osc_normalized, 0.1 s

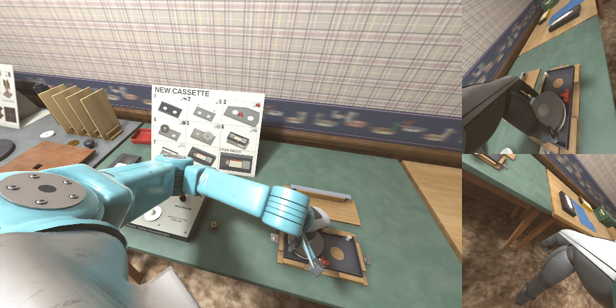R 302 -365 765, -13 0 -99, 99 0 -13, 96, tips 15 -12 123, 21 106 124, 4 106 125. L 459 74 793, 0 -1 -100, -97 25 0, 56, tips 15 1 125, 15 -96 127, 6 -45 63. Base. Head 44 41. Camera 168 59 1275, 54 52 -66, 70 -72 0

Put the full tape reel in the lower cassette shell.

[0.000, 0.000, 0.000, 0.000, 0.000, 0.000, -1.00, 0.000, 0.000, 0.000, 0.000, 0.000, 0.000, 0.000, 0.000, 0.000, 0.008, 0.008, -0.016, 0.001, 0.020, 0.002, 0.14, 0.000, 0.000, 0.000, 0.000, 0.000, 0.000, 0.000, 0.000, 0.000, 0.000, 0.000, 0.000, 0.000, 0.000]
